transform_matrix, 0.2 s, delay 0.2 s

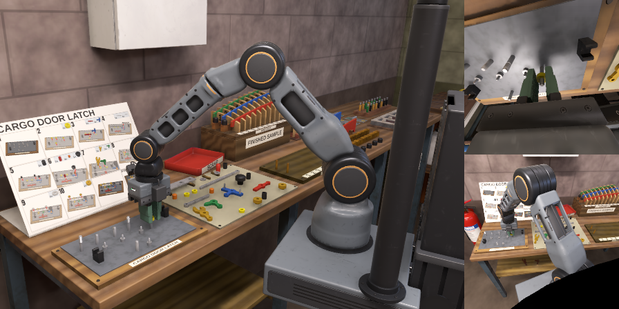R 516 140 48, 0 0 -100, -26 -97 0, 16. Base. Camera -83 941 562, 40 -86 -33, -90 -43 3
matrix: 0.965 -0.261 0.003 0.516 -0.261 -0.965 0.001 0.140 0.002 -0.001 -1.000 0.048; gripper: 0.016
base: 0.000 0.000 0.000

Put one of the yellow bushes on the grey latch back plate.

matrix: 0.965 -0.261 0.003 0.516 -0.261 -0.965 0.001 0.140 0.002 -0.002 -1.000 0.025; gripper: 0.000
